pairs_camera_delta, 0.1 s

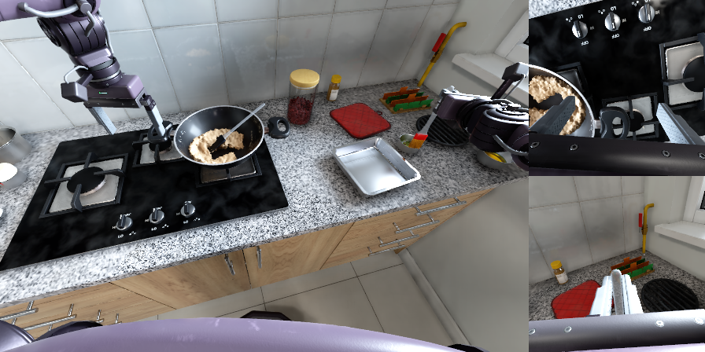R 477 -210 554, 22 -60 77, 97 18 -14, 12. L -305 -111 506, 0 62 78, -100 -4 3, 110. Base. Camera 542, 0 -62 -79

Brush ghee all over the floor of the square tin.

R: position x=-67 y=-1 z=+3 rotation rx=-0.1 ry=-7.5 rz=-9.4 grip=-12 | L: position x=+0 y=+0 z=+0 | base forward=+0 left=+0 turn_left=+0.0
